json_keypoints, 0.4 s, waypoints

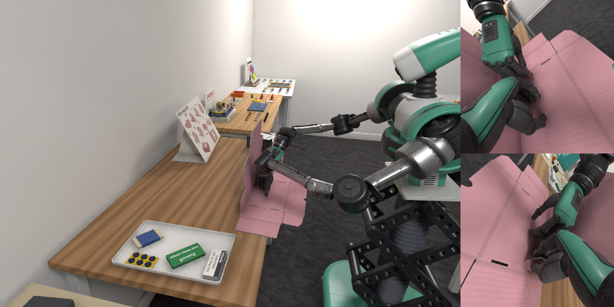R 547 -86 813, 24 -7 -97, 30 95 1, 0, tips 14 38 123, 20 50 124, 5 50 125, -13 50 121, -28 49 109. L 542 22 796, 1 0 -100, -7 100 0, 33, tips 16 -27 123, 21 -75 124, 4 -74 124, -12 -77 122, -28 -79 109. Base. Camera 447 1092 1437, 21 -89 -40, -97 -24 1
{"right": {"points": [517.7, -77.6, 928.8, 543.6, -95.4, 812.6, 549.6, -76.3, 812.7], "thumb": [14.4, 38.1, 122.7], "index": [20.2, 50.4, 123.6], "middle": [4.8, 50.1, 124.7], "ring": [-12.7, 49.7, 121.0], "little": [-28.1, 49.1, 109.2]}, "left": {"points": [540.3, 22.4, 916.4, 539.9, 48.9, 796.4, 543.5, -4.1, 796.4], "thumb": [15.6, -26.5, 122.9], "index": [21.4, -75.3, 124.2], "middle": [4.2, -73.9, 124.4], "ring": [-12.1, -77.1, 121.5], "little": [-27.9, -78.9, 109.3]}, "base": [0.0, 0.0, 0.000]}

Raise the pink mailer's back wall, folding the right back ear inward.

{"right": {"points": [524.1, -82.8, 905.2, 546.5, -101.4, 788.3, 552.7, -82.4, 788.2], "thumb": [17.5, 58.2, 114.7], "index": [20.1, 42.5, 120.6], "middle": [5.0, 42.8, 121.2], "ring": [-11.5, 47.7, 120.2], "little": [-26.7, 47.5, 109.3]}, "left": {"points": [543.0, 25.7, 892.1, 540.6, 60.6, 773.3, 545.0, -0.9, 771.1], "thumb": [15.2, -19.2, 124.5], "index": [20.5, -74.8, 125.1], "middle": [4.1, -75.7, 125.2], "ring": [-12.1, -77.3, 121.5], "little": [-27.8, -79.2, 109.3]}, "base": [0.2, 0.0, 0.000]}
